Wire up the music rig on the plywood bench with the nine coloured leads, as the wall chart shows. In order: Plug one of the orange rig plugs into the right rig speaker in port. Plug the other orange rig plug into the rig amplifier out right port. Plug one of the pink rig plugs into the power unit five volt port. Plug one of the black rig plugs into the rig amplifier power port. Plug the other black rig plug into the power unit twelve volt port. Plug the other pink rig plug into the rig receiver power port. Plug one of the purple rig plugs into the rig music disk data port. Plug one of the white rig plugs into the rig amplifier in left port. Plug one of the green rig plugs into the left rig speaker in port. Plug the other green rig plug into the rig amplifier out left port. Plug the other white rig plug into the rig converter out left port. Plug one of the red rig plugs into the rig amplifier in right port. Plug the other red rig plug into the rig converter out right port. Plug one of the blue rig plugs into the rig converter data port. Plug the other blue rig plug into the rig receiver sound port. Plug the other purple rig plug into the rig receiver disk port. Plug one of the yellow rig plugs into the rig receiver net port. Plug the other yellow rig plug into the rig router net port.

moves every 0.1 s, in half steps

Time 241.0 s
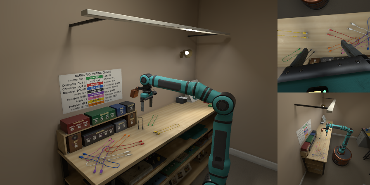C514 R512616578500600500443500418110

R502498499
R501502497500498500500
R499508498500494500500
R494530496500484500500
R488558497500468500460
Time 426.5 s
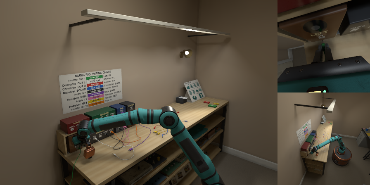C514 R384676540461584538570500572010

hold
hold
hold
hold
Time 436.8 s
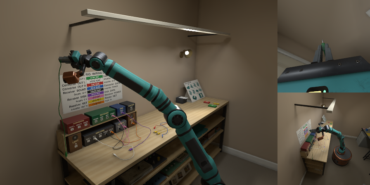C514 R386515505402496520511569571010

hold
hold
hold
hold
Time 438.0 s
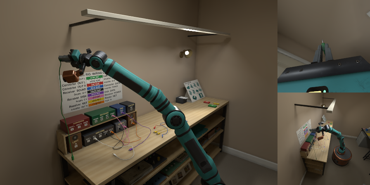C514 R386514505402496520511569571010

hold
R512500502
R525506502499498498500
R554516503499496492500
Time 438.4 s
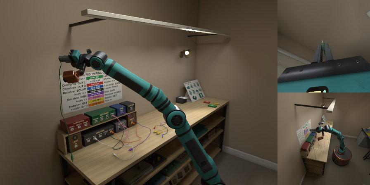C514 R387514505402496520511569571010

R584530503498490486500
R615546505498486479500
R638558506497484473500
R650568505498484464500
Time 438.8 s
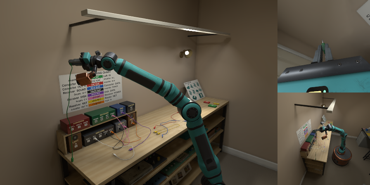C514 R402521506401505513513569572010

R652572504498484460500
R640582507497486453500
R622594511498490451500
R588618517499494446500
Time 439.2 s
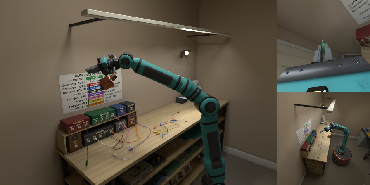C514 R426534506404528505523565572010

R554642520500498444500
R526662524501502443500
R506672528503504442500
R491672530507506440500
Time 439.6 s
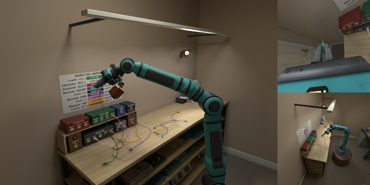C514 R432559510417556505541555572010

R479668533508506442500
R466664532509508444500
R455660532510508448500
R447660534513508453500
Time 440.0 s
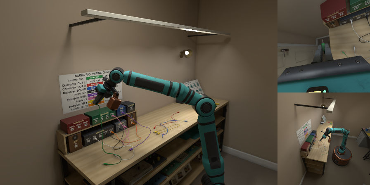C514 R427587515439579510559536573010

R441660534517508458500
R439658535519508468500
R437656536523508477500
R437654536525506487500
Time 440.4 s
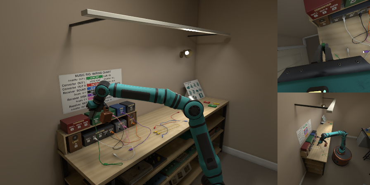C514 R417614521457588520567516572010

R434654535526506495500
R432652534526504500500
R430654535523502503500
R428656535517500504500
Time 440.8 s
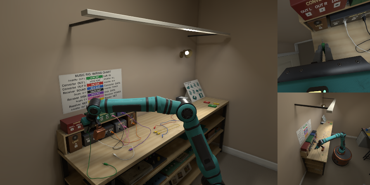C514 R405640526460585534569504572010

R425656539512500503500
R425648543
R427634547
R438606544500500500500
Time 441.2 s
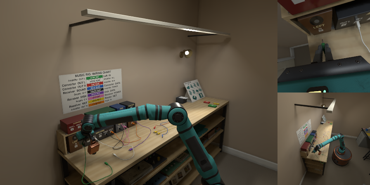C514 R394663532459583539569500572010

R451576538
R467544529
R478522520
R488506514
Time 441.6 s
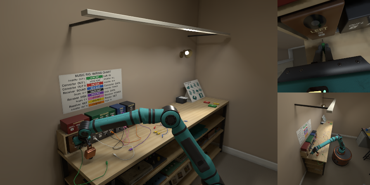C514 R386676539460583539569500572010

R495500509
R498498505
hold
hold
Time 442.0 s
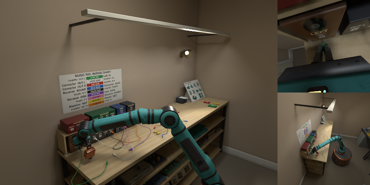C514 R384676540459583539569500572010

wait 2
R501496502
R500496504
R495496509
R491496510
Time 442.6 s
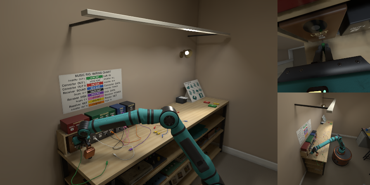C514 R384676541459583539569500572010

R490496513
R488496514
R488496514
R485496515
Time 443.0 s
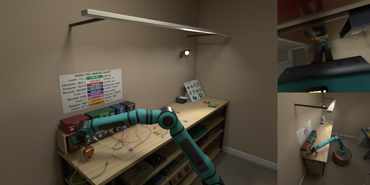C514 R382676542460583538570500572010

R486496517
R486496517
R485496515
hold
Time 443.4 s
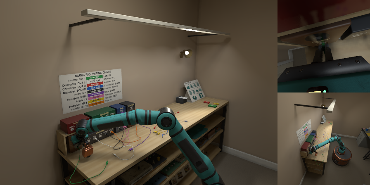C514 R381676544461584538570500572010

R494496507503500503500
R497496503
R500496500
R504496498
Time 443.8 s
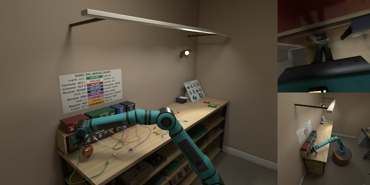C514 R381676544461584538570500572010

hold
hold
hold
R503496501501500502513
hold
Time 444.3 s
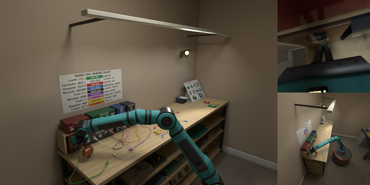C514 R381676544460583539570500572018

hold
hold
hold
hold
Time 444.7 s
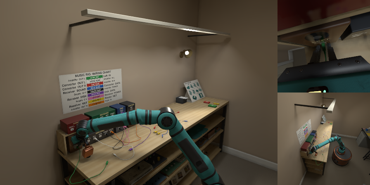C514 R381676544460583539570500572023

R504492498
R507486497
R515474489
R525462483500502500504
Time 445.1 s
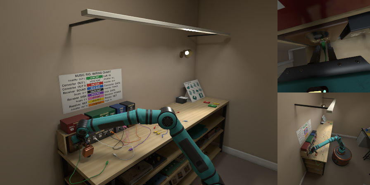C514 R382674543460583539569500572023

R546454469500510500500
R568456460499520498500
R594470446499534498500
R617486437499546498500
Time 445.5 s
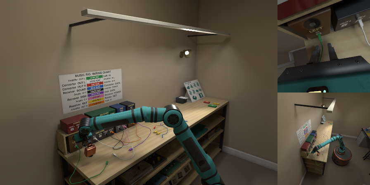C514 R393669535465583543578500563027

R634498427497556499500
R646504424497562499500
R653508421497564497500
R654510418497566497500
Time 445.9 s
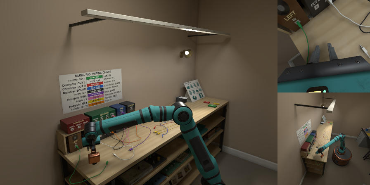C514 R413669524479584551593501537027

R651514420497564497500
R641520424497562499500
R618524436497550499500
R592526452497538499500
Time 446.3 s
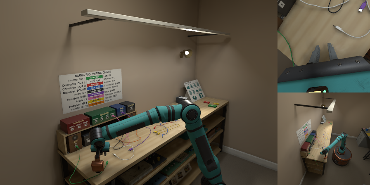C514 R437673510498585553600501501027

R557524471497524497500
R532520484499514498500
R515512494499506498500
R506506498
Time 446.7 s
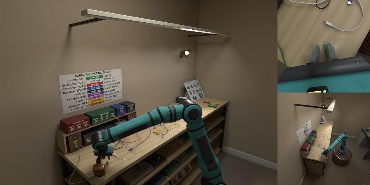C514 R443677507503585553600500493027

hold
hold
hold
R503502501
R503508501
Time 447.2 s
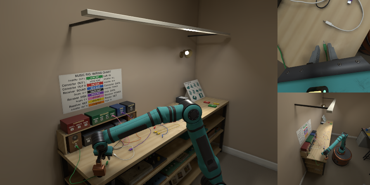C514 R443677507504585553600500493027

R504520500
R504530498
R504534498
R502530499
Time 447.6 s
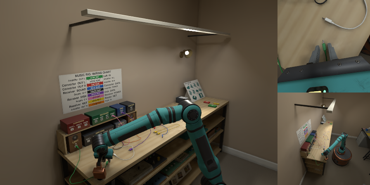C514 R443682507504585553600500493027

R503522501
hold
R503504501
hold
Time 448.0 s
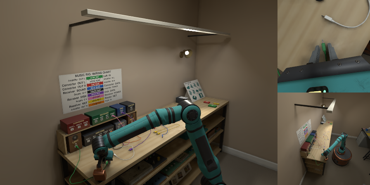C514 R443685507504585553600500493027

R502498499500500500473
hold
hold
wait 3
R503494501
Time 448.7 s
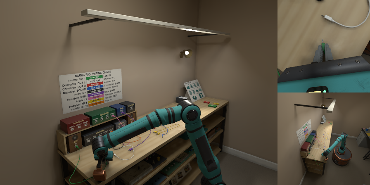C514 R443685507504585553600500493010

R503486501
R502472504
R497456508500496500500
R483444527500486500500
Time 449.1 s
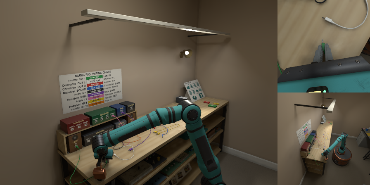C514 R442682507504585553600500493010

R465438550500474500500
R443446581501460502500
R423458605501448502500
R411470621503438501500
